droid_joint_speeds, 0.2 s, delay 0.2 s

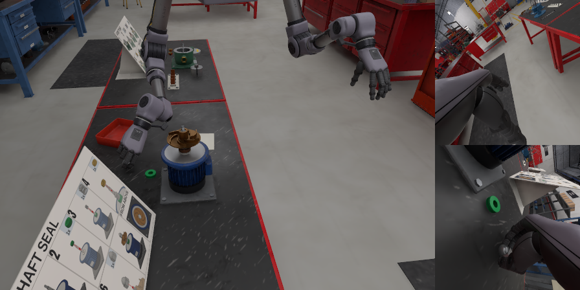R joints -10 17 78 -32 -44 31, 376 -510 822, -15 -51 -85, 96 -28 0, 24, tips 15 27 125, 22 65 125, 5 65 125, -11 40 66, -27 38 59. L joints 14 12 109 11 -86 4, 532 325 1050, 0 0 -100, -100 0 0, 96, tips 15 12 123, 26 -105 124, 5 -106 125, -16 -106 122, -40 -102 103. Torso joints 599. Base. Camera 1353 -480 1520, -79 25 -56, 31 95 -1

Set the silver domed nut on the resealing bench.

[-0.01, 0.02, 0.06, 0.07, -0.03, -0.04, 0.94, 0.001, 0.008, -0.004, 0.000, -0.006, -0.001, 0.000, -0.013, -0.003, 0.000, 0.000, -0.013, 0.000, 0.000, -0.007, 0.00, 0.00, 0.00, 0.00, 0.00, 0.00, 0.00, 0.000, 0.000, 0.000, 0.000, 0.000, 0.000, 0.000, 0.000, 0.000, 0.000, 0.000, 0.000, 0.000, 0.000, 0.000, 0.000, 0.000, 0.000, 0.00]
